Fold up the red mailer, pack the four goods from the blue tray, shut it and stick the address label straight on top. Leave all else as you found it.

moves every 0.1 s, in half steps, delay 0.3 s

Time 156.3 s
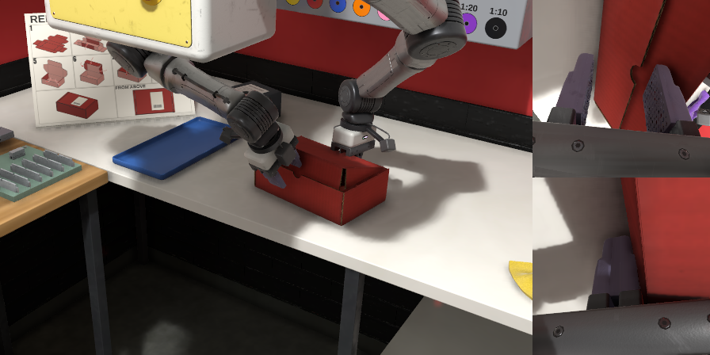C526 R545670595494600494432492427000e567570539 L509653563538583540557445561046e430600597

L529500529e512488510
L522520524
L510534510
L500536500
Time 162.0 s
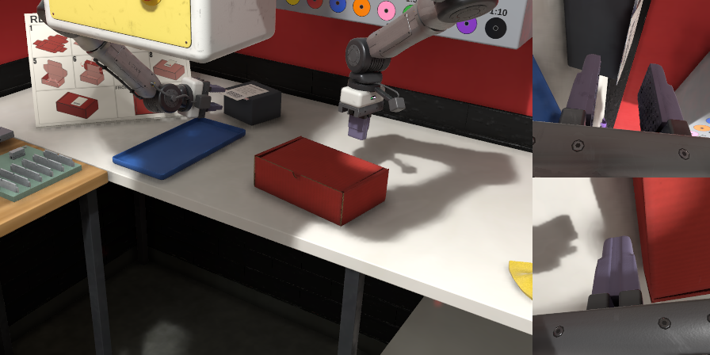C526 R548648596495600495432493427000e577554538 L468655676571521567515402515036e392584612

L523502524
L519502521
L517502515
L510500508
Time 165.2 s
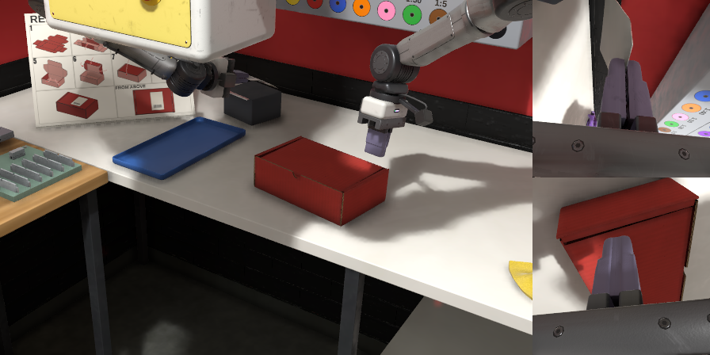C526 R553643563485598485433479429000e594547516 L485636660570521568515402514000e387578615

L544494409500498498500e528528488
L544496409
L542498409500498500500
L542500409
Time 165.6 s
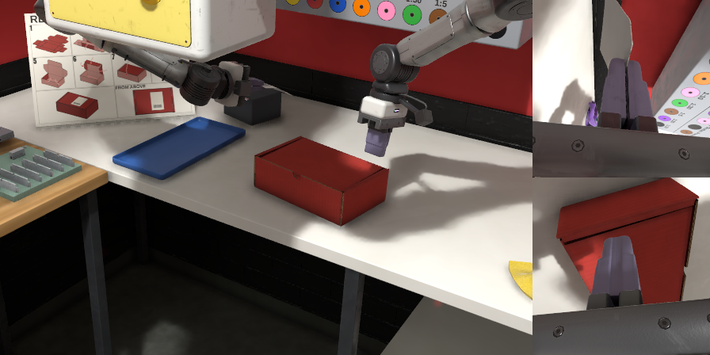C526 R553643564485598485433479429000e594547516 L495634641570521568515402515000e391582613

L542502409e542538475
L540504410500498500500e547538472
L540504410e548538467
L540506408e549540461
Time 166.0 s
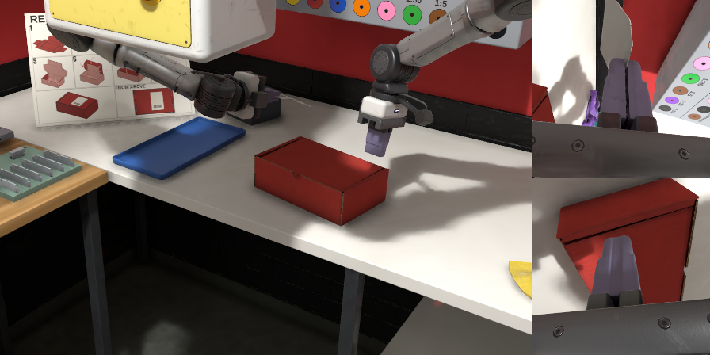C526 R553643563485598485433479429000e594547516 L503634621569521569515402515000e398590608

L539508406e550540457
L538508408500498500500e551540452
L538508408e553538450
L538510408e552536446
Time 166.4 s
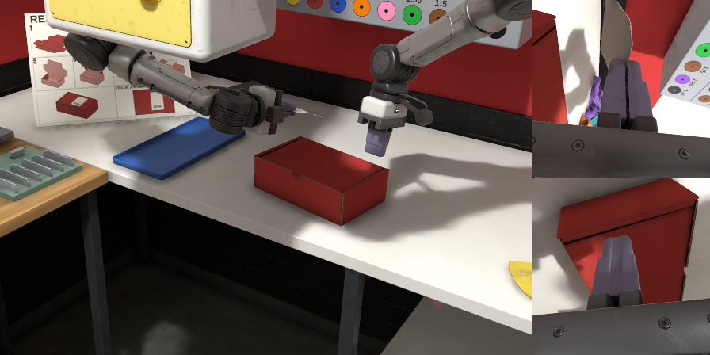C526 R553643564485598485433479429000e594547517 L512635602568521570515402515000e408598601

L538512408e553534442
L535512415500498500500e549528441
L521506446e531516463
L508502480
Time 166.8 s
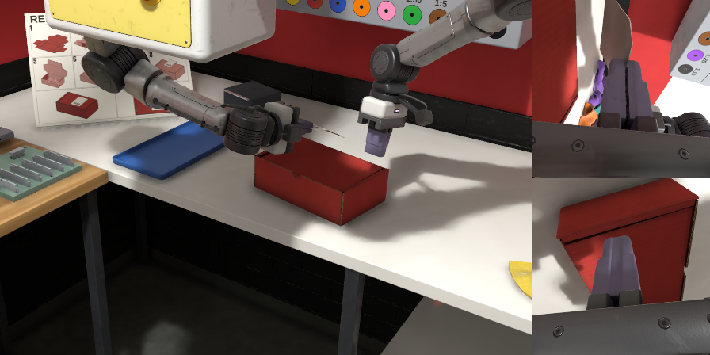C526 R553643564485598485433479429000e594547516 L520637582567521571515402515000e419606591

hold
hold
hold
hold
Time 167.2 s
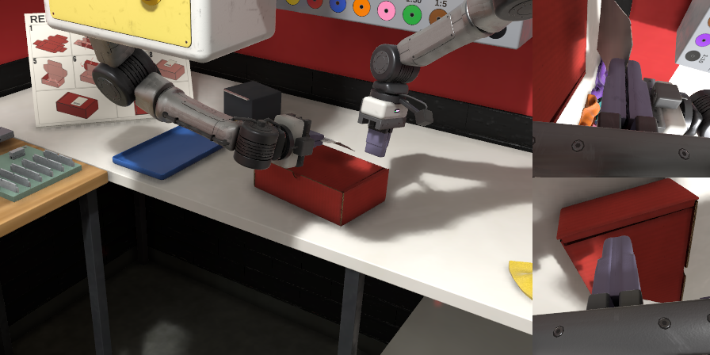C526 R553643564485598485433479429000e594547516 L524638572567521571515402515000e426610582

L498500500
L496500501
hold
hold
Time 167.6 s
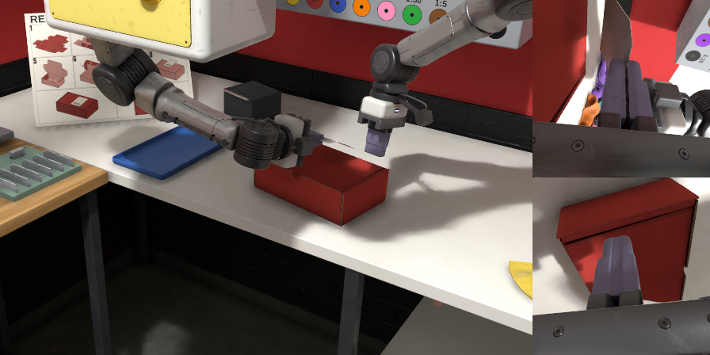C526 R553643564485598485433479429000e594547516 L524638572567521571515402515000e426610583

hold
L502514500
L502530500
L502536498
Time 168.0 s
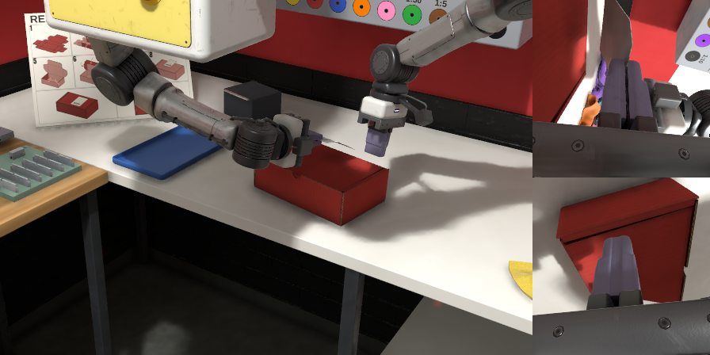C526 R553643564485598485433479429000e594547516 L523638573567521571515402515000e425610583

L499534496
L497534495
L495534495
L494534493
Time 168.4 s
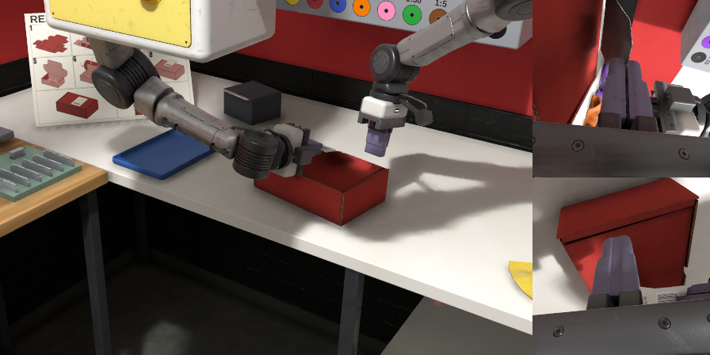C526 R553643563485598485433479429000e594547516 L524644572567521571514402515000e426611581

L494532493
L497520495
hold
hold
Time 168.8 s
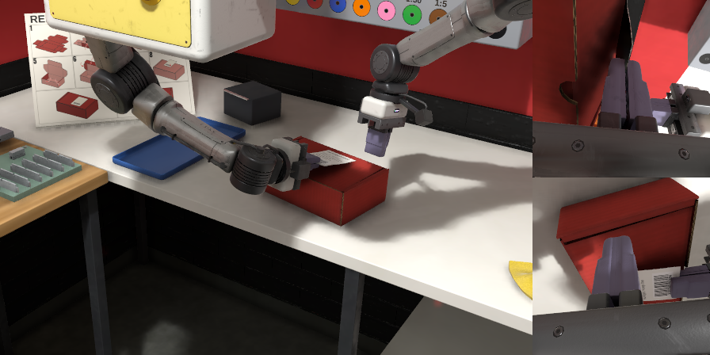C526 R553643564485598485433479429000e594547516 L523651571567521571515402515000e426612578

hold
L500500500500500500514
hold
hold
hold
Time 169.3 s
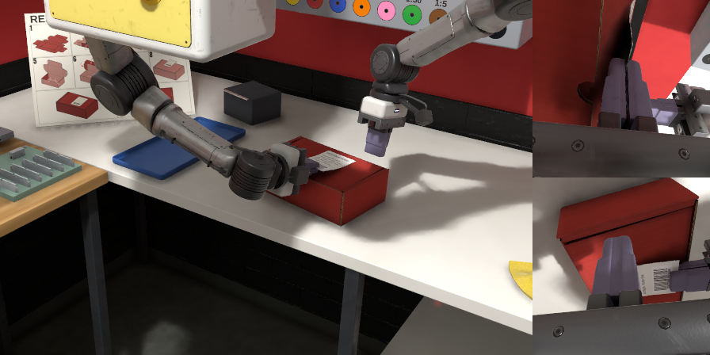C526 R553643564485598485433479429000e594547516 L522653571567521571515402515000e426613576

L498502500
hold
hold
hold
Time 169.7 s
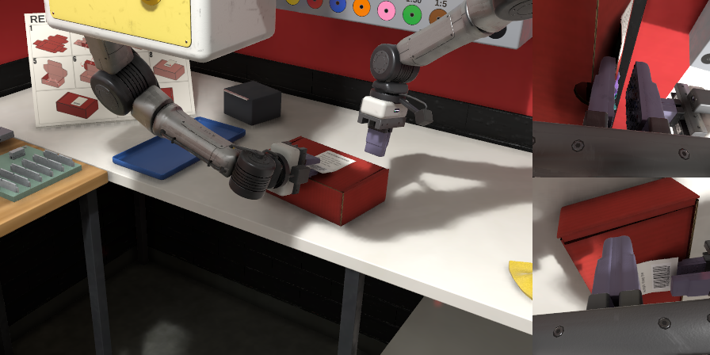C526 R553643564485598485433479429000e594547516 L522652571567521571514402515014e426613576

R500500500 L498500500
L498496500
L498494500
L500496500
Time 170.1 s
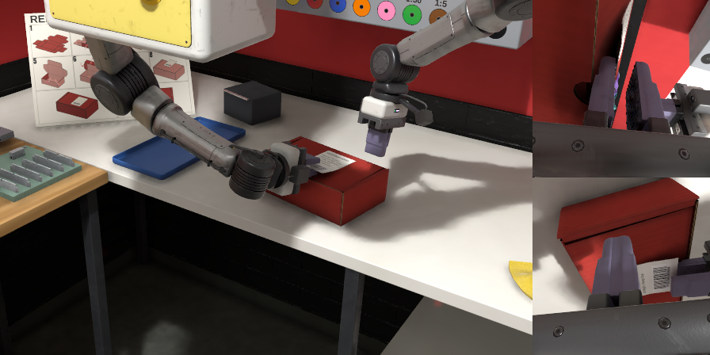C526 R553643564485598485433479429000e594547516 L522652571567521571514402515014e426613577

hold
hold
hold
R477508527 L486500484e496502499
